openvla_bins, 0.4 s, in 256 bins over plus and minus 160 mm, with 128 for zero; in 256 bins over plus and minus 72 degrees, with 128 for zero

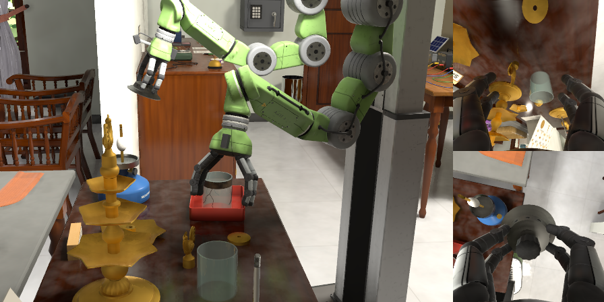R -250 -208 1732, -38 90 22, -30 -35 89, 57, tips 19 -37 146, 18 36 146, -18 37 146, -18 -37 146. L -10 99 1247, -18 98 -3, 92 16 -35, 108, tips 18 62 147, 18 -62 147, -18 -61 147, -18 62 147. Base. Camera 633, 1 -95 -30

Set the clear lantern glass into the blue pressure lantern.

128 128 128 128 128 128 85 128 128 128 128 128 128 128 128 128 128 128 128 123 163 68 126 99 118 219 128 128 128 128 128 128 128 128 128 128 128 128 128 128 128
